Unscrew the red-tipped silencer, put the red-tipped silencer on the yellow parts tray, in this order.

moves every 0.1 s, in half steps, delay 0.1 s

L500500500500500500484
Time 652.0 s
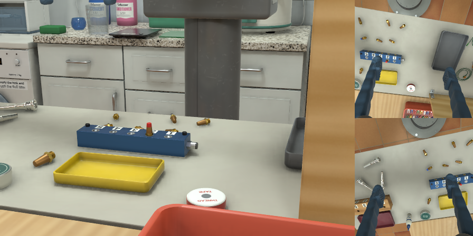C517 R452514488500600500595500469124e382465531 L524506459500600500595500469124e606454451

L493508497
L482518491500500500467
L466536484
L448552475500500500460
L432568470500500500464
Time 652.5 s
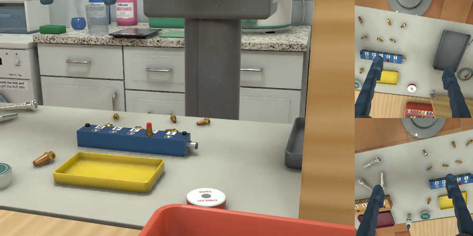C517 R452514488500600500595500469124e382465531 L521510457500600500595500469098e602456449

L420580464500500500473
L412590461
L409592459499502502482
L410596457
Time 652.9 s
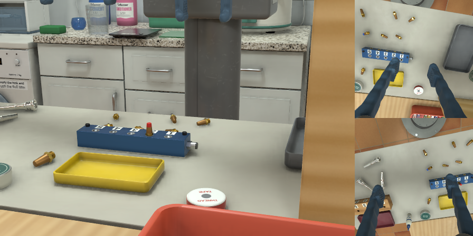C517 R452514488500600500595500469124e382465531 L508522452501600501595500469053e589463445

L411596458497502501482
L416602462
L425610467e428570493
L443610475
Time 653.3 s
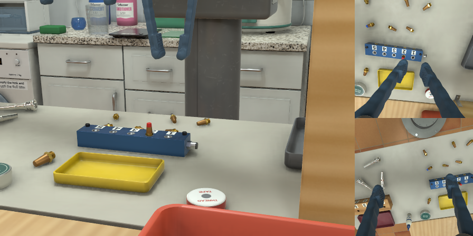C517 R452514488500600500595500469124e382465531 L494537445501600501595499468026e576471443

L462602482
L478582490
L489560495
L495540497
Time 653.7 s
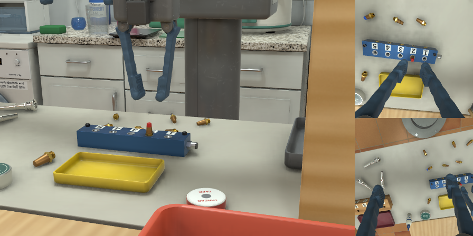C517 R452514488500600500595500469124e382465531 L488553442501600500595499468026e571480443

hold
hold
hold
hold
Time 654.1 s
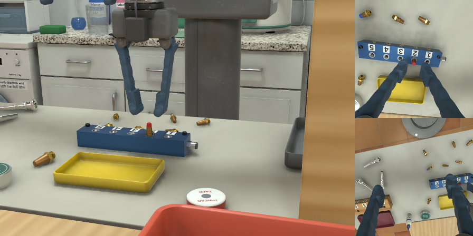C517 R452514488500600500595500469124e382465531 L488556442500600500595500468026e571482443

L500514500500500500494
L501528498
L501542498
L501544498
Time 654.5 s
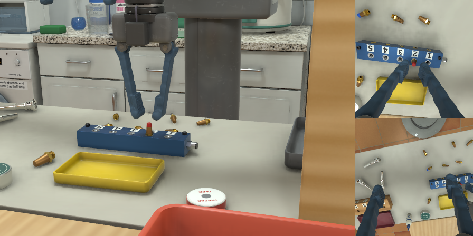C517 R452514488500600500595500469124e382465531 L488559442500600500595500468020e570484443

L500540500
L500532500
L502526501
L502520501
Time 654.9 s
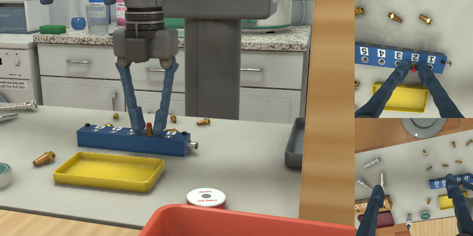C517 R452514488500600500595500469124e382465531 L488565442500600500595500468020e570487443

L500514500
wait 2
L500508500500500500490
L500508500500500500490
L500508500500500500490
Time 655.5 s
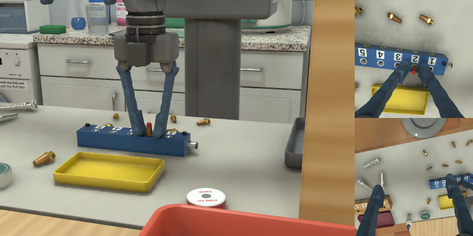C517 R452514488500600500595500469124e382465531 L488566442500600500595500468019e570488443

hold
L500508500500500500492
L500506500500500500495
L500506500500500500495
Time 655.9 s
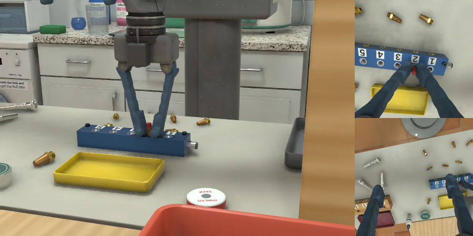C517 R452514488500600500595500469124e382465531 L488566442500600500595500468010e570488443

L500506500500500500495
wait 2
L500506500500456500500e502522501
L500506500500410500500e503534504
L500506500500372500500e505544504
